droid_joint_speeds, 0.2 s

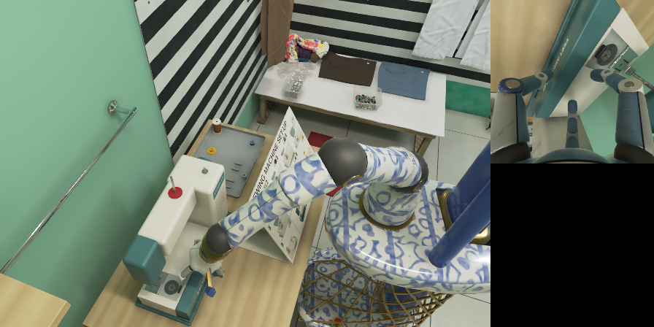R joints -41 46 -16 92 -8 27 49, 592 232 105, 35 -9 -93, 91 -18 36, 66, tips 0 -41 147, 35 20 146, -35 21 147. Torso joints 583. Base. Camera 391 650 1102, 9 -63 -77, -99 -13 -1

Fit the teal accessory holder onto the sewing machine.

[0.17, -0.06, 0.22, -0.36, 0.13, 0.55, -0.19, 0.54, 0.000, 0.000, 0.000, 0.000, 0.000, 0.000, 0.000, 0.000, 0.000, 0.000, 0.000, 0.000, 0.00]
